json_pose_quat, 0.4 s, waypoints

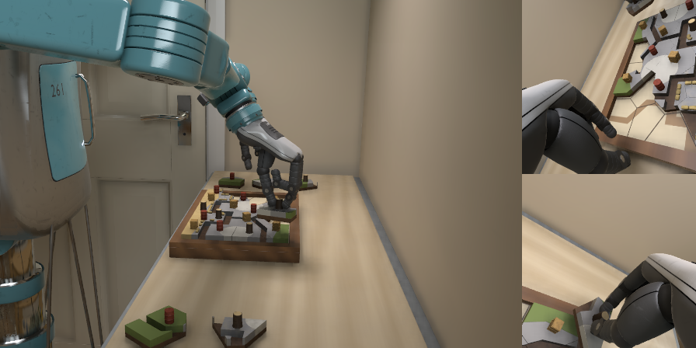R 500 -75 114, 0 -1 -100, 89 -45 0, 2, tips 15 35 124, 16 60 125, 6 44 70. L 470 246 99, -3 -1 -100, -68 73 1, 11, tips 15 -28 125, 15 -65 125, 7 -43 74. Base. Camera 421 -944 377, 5 97 -24, 100 -5 2
{"right": {"position": [0.500, -0.075, 0.114], "rotation": [0.005, 0.853, 0.522, -0.005], "gripper": 0.002, "thumb": [0.015, 0.035, 0.124], "index": [0.016, 0.060, 0.125], "middle": [0.006, 0.044, 0.070]}, "left": {"position": [0.470, 0.246, 0.099], "rotation": [0.013, 0.366, -0.931, 0.000], "gripper": 0.011, "thumb": [0.015, -0.028, 0.125], "index": [0.015, -0.065, 0.125], "middle": [0.007, -0.043, 0.074]}, "base": [0.000, 0.000, 0.000]}

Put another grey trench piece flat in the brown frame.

{"right": {"position": [0.490, 0.027, 0.114], "rotation": [0.006, 0.677, 0.736, -0.003], "gripper": 0.000, "thumb": [0.015, 0.038, 0.124], "index": [0.016, 0.057, 0.125], "middle": [0.006, 0.043, 0.070]}, "left": {"position": [0.497, 0.346, 0.098], "rotation": [0.002, 0.613, -0.790, 0.002], "index": [0.015, -0.066, 0.125], "middle": [0.006, -0.043, 0.075]}}
